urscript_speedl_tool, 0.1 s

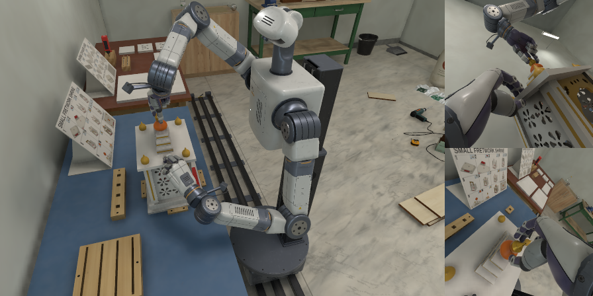R -236 542 860, 0 100 0, -42 0 91, 37, tips 15 21 125, 24 73 125, 6 73 125, -10 40 65, -22 40 58. L -197 664 738, -68 26 69, 18 97 -19, 7, tips 16 -39 124, 25 -61 125, 8 -61 124, -10 -43 56, -22 -42 51. Base. Camera 895, -1 63 78, 100 1 0

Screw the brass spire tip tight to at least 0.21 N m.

speedl(in_tool([0.003, 0.007, -0.004, -0.01, -0.01, -2.08]), a=5) # right
rq_move(156) # right
set_thumb([0.000, 0.000, 0.000]) # right
set_index([0.000, 0.000, 0.000]) # right
set_middle([0.000, 0.000, 0.000]) # right
set_ring([0.000, 0.000, 0.000]) # right
set_little([0.000, 0.000, 0.000]) # right
speedl(in_tool([0.000, 0.000, 0.000, 0.00, 0.00, 0.00]), a=5) # left
rq_move(255) # left
set_thumb([0.000, 0.000, 0.000]) # left
set_index([0.000, 0.000, 0.000]) # left
set_middle([0.000, 0.000, 0.000]) # left
set_ring([0.000, 0.000, 0.000]) # left
set_little([0.000, 0.000, 0.000]) # left
set_base([0.000, 0.000, 0.00])
